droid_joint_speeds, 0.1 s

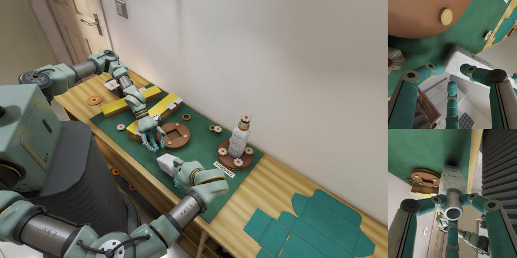R joints 90 34 -92 71 -73 95 -1, 537 -95 195, -29 65 -71, -96 -17 24, 23, tips 0 -19 145, 16 11 146, -17 11 146. L joints 70 57 -92 124 -125 35 54, 456 101 84, 33 -70 -64, 90 2 44, 30, tips 0 23 147, 20 -12 147, -20 -11 147. Torso joints 326. Base. Camera 492 -510 898, 14 65 -75, 99 -16 4

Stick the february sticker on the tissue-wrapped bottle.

[0.00, 0.00, 0.00, 0.00, 0.00, 0.00, 0.00, 0.94, 0.000, 0.000, 0.000, 0.000, 0.000, 0.000, 0.000, 0.000, 0.000, 0.09, 0.05, 0.01, 0.06, 0.08, 0.05, -0.03, 0.79, 0.000, 0.000, 0.000, 0.000, 0.000, 0.000, 0.000, 0.000, 0.000, 0.000, 0.000, 0.000, 0.00]
